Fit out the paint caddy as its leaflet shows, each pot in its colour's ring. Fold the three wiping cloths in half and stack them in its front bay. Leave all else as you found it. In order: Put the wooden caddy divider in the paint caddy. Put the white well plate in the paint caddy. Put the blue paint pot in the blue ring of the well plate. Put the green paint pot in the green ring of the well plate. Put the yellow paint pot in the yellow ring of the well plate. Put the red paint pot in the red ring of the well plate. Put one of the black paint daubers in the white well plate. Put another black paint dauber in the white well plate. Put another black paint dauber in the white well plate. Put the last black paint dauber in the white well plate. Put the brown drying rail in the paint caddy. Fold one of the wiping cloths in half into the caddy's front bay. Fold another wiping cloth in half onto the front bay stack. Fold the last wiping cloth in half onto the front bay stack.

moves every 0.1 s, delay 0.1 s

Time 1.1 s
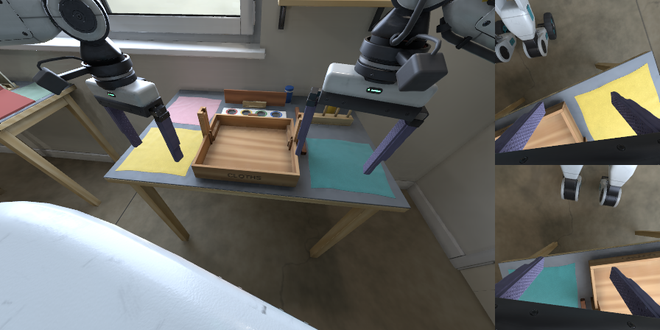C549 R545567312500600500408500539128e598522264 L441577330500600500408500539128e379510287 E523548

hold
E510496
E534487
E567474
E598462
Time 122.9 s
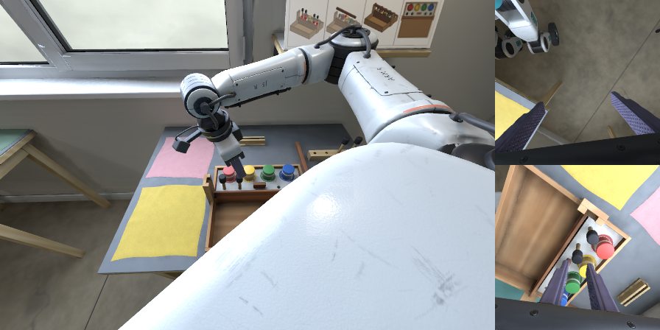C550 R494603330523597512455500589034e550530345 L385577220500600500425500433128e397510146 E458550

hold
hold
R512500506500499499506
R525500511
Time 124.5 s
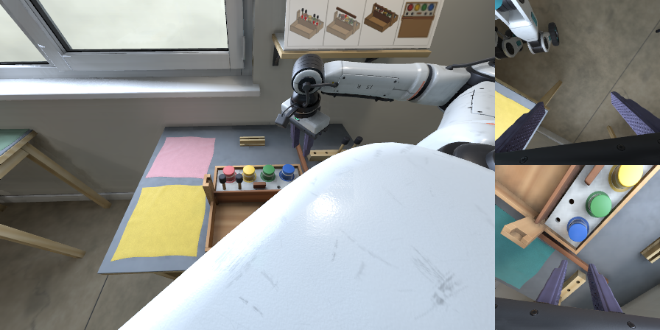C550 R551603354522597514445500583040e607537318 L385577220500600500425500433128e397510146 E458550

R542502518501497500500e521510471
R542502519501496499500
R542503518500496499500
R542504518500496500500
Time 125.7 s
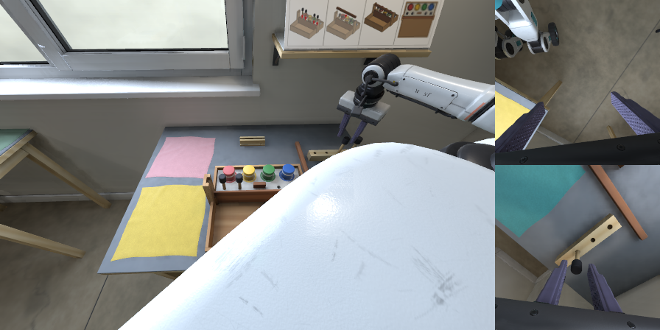C550 R598610375520597517433500575040e620541296 L385577220500600500425500433128e397510146 E458550

R505515504
R503513503e499502502
R501511502e499505501
R501508502e499501502
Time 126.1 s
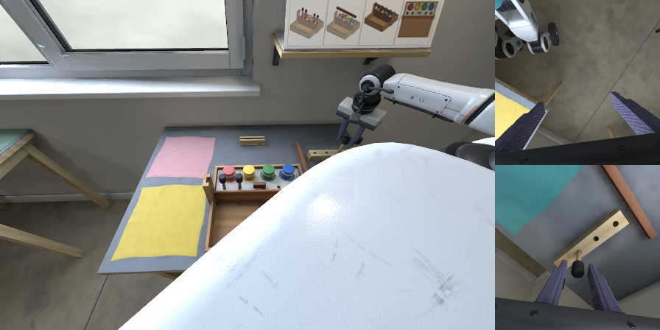C550 R600616376520596517433500575040e619542297 L385577220500600500425500433128e397510146 E458550

R501504501e500500500
Re500501500
R500500500
hold
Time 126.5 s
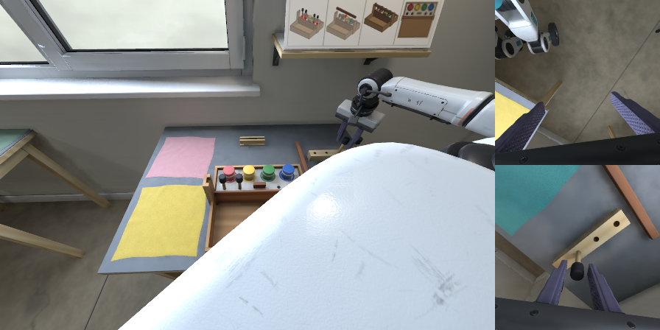C550 R600617376520596518433500575040e619542298 L385577220500600500425500433128e397510146 E458550

R500500500500500500496
hold
hold
hold
R500500500500500500496
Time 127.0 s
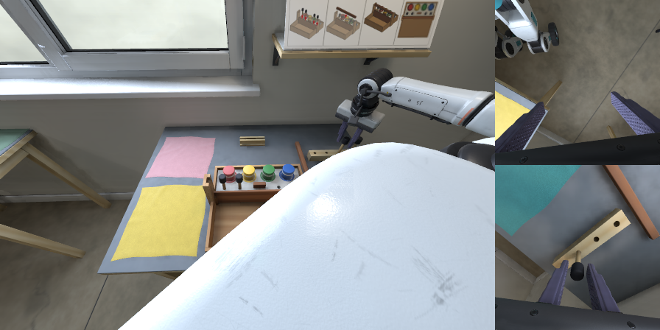C550 R600617376520596518433500575036e619542298 L385577220500600500425500433128e397510146 E458550

hold
R500500500500500500496
hold
R500500500500500500496
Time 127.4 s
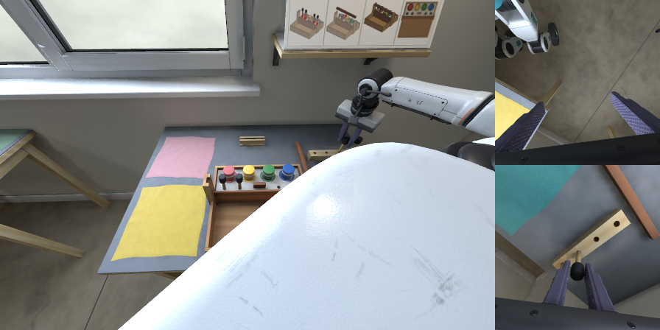C550 R600617376520596517433500575028e619542298 L385577220500600500425500433128e397510146 E458550

hold
R500500500500500500496
hold
R500500500500500500496
hold
R500500500500500500505
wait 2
R500496500
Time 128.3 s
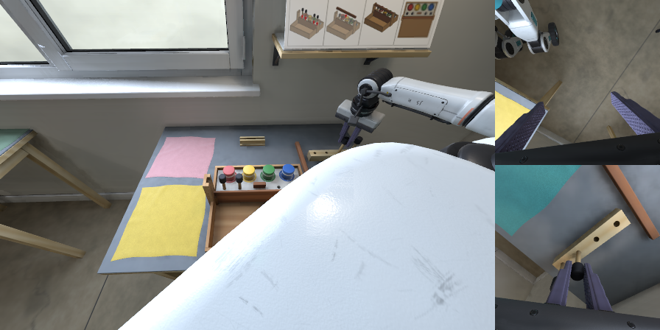C550 R600617376520596517433500575023e619542298 L385577220500600500425500433128e397510146 E458550

R500491500
R500488500
R500487500
R500485500
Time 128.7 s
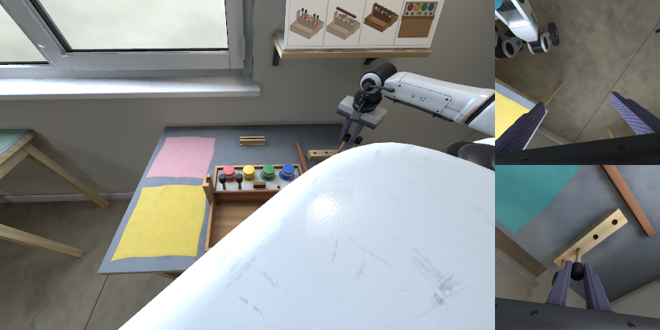C550 R600612377520596518433500575023e619542297 L385577220500600500425500433128e397510146 E458550

R500483500
R499481499500501500500
R497479497
R491480491500501500500e500503499
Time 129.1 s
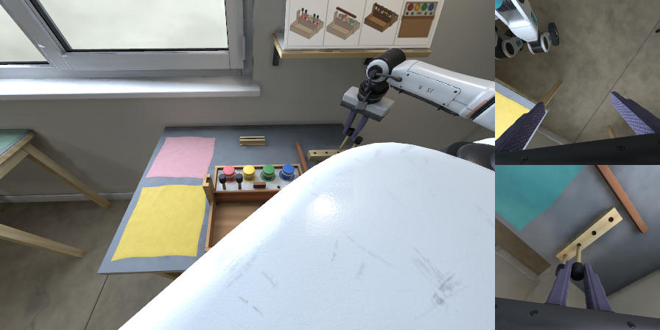C550 R599604376520596518434500575023e619541297 L385577220500600500425500433128e397510146 E458550

R483484485500502500500e501504497
R476486479500503500500e500501499
R472487475499504500500e499500502
R467489476499504500500e497500507
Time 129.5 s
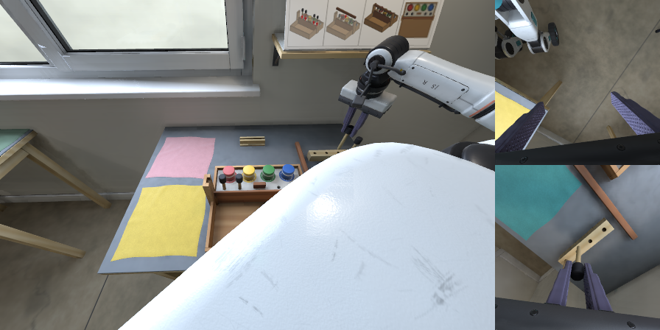C550 R590597367521596517437500578023e620542296 L385577220500600500425500433128e397510146 E458550

R463491477499504500500
R460494479499504500500
R459497481499503501500
R458497483499503501500
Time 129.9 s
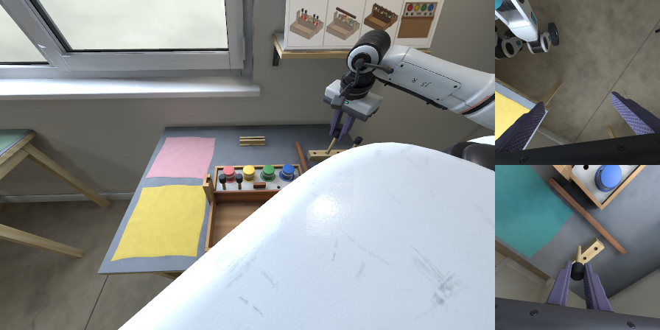C550 R572594358522596516442500581023e617541303 L385577220500600500425500433128e397510146 E458550

R458497484499503501500
R458497484500503501500
R458497483500503500500
R459498480499504500500
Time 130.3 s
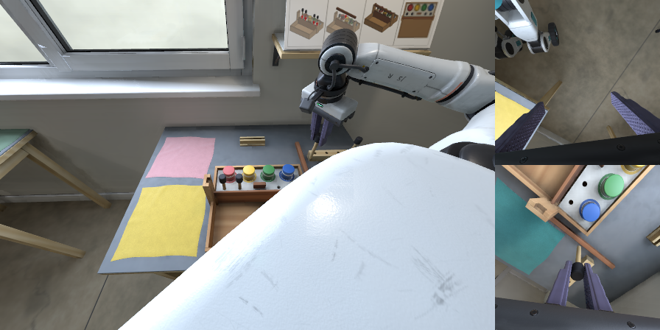C550 R554592351523596515446500584023e608537316 L385577220500600500425500433128e397510146 E458550

R461499478499505501500
R464499475500506501500
R467499472500508501500
R472500472499508500500e472492521
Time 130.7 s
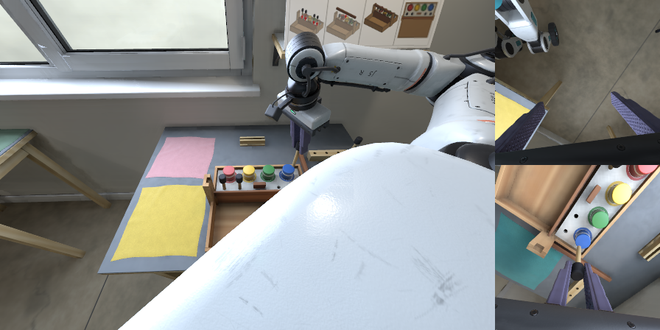C550 R537592340524596513454500589023e596534328 L385577220500600500425500433128e397510146 E458550

R477502475499508500500e475490517
R483509482500506501500e481497512
R489516488500504501500e488503507
R495519494e495503503
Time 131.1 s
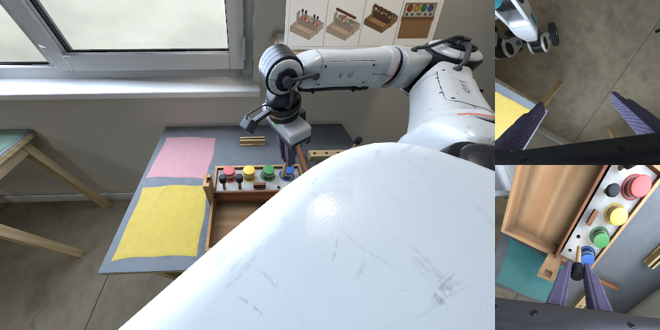C550 R529596331525596510463500593023e587533335 L385577220500600500425500433128e397510146 E458550

R498517499
R500515500
R501513500
R500511500
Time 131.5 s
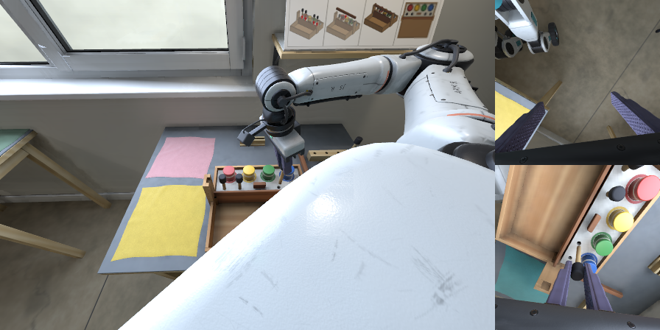C550 R529603331525596510463500593023e587534335 L385577220500600500425500433128e397510146 E458550

R499508500
R500505500
hold
hold
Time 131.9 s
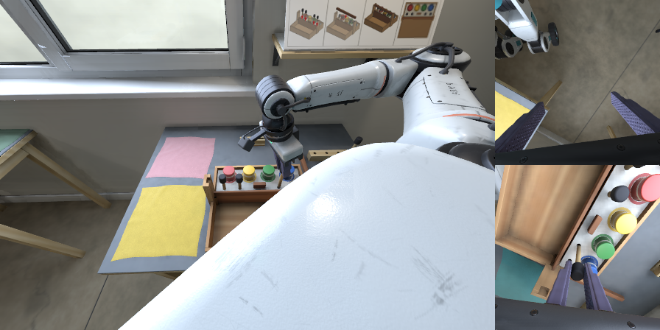C550 R529605331525596510463500593023e587535335 L385577220500600500425500433128e397510146 E458550

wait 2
R499501500
R499502500
R500503500
R500504500
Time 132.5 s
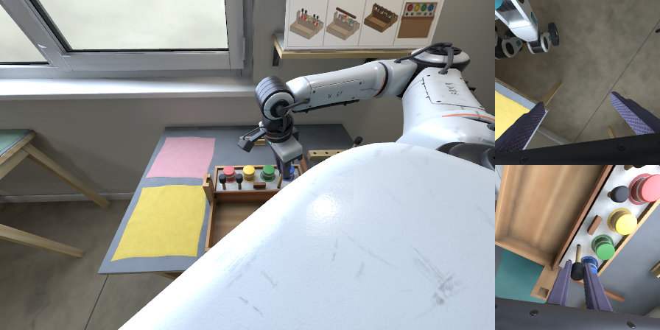C550 R529606331524596510463500593023e586535335 L385577220500600500425500433128e397510146 E458550

R500504500
R500505500
R500505500
R500505500
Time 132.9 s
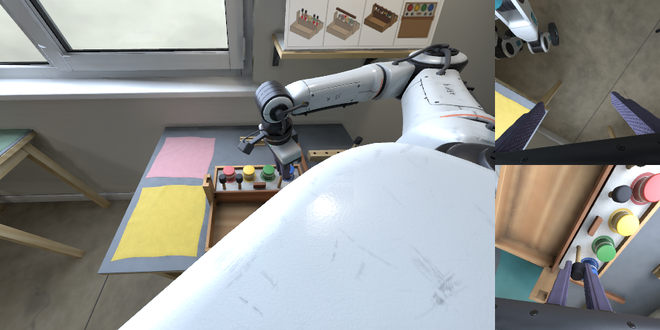C550 R529608331525596510463500593023e586536335 L385577220500600500425500433128e397510146 E458550

R500506500
R500506500
R500505500
R500505500
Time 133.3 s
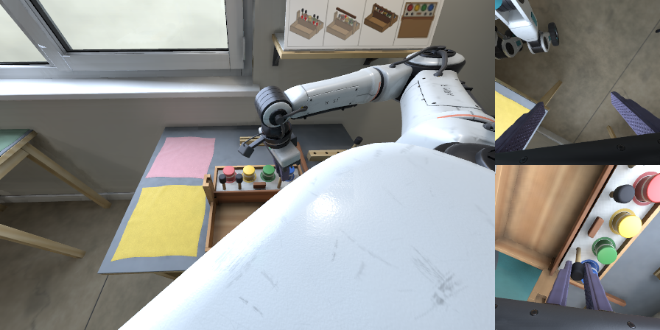C550 R529611331525596510463500593023e586536335 L385577220500600500425500433128e397510146 E458550

R500506499
R500506499
R500505500
R500505501
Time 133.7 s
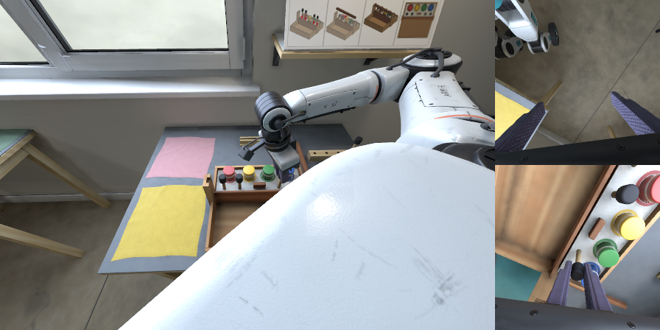C550 R529613330525596510463500593023e586537335 L385577220500600500425500433128e397510146 E458550

R500506500
R500506500
R500505500
R500505500
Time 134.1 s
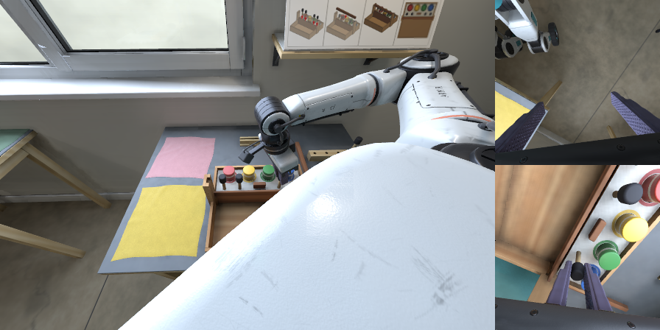C550 R529616330525596510463500593023e585538335 L385577220500600500425500433128e397510146 E458550

R500505500
R500505500
R500500500
hold
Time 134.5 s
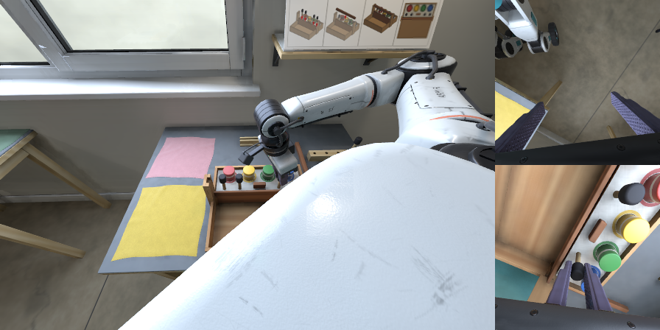C550 R529616331525596510463500593023e585538336 L385577220500600500425500433128e397510146 E458550

hold
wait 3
R500500500500500500514
R500500500500500500512
hold
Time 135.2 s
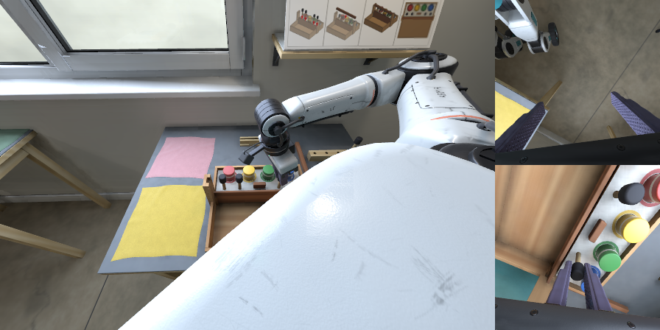C550 R529616331524596510463500593023e585538335 L385577220500600500425500433128e397510146 E458550

hold
hold
hold
hold
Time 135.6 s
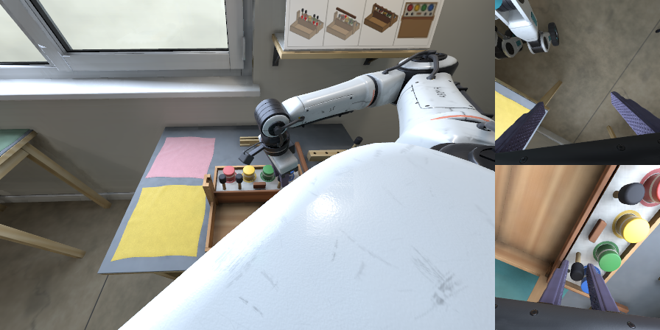C550 R529616331524596510463500593035e585538335 L385577220500600500425500433128e397510146 E458550

hold
R500498500
R500491500
R500484501
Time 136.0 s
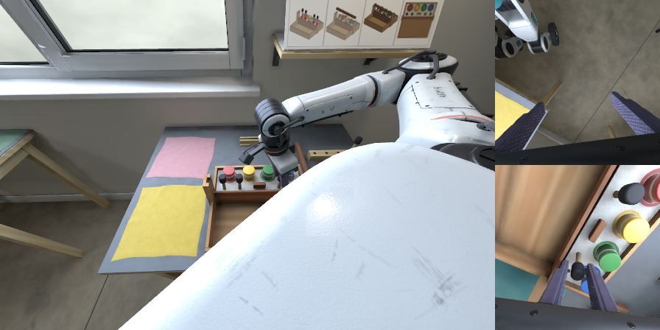C550 R529615330525596510463500593035e586537335 L385577220500600500425500433128e397510146 E458550

R500480501
R500479501
R500479501
R500484500
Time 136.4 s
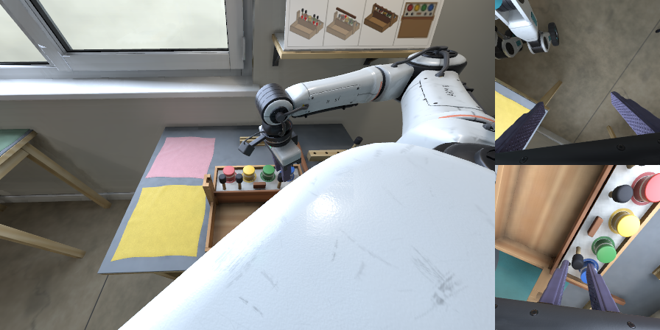C550 R529607331524597510463500593035e587535335 L385577220500600500425500433128e397510146 E458550

R500492500
hold
hold
hold
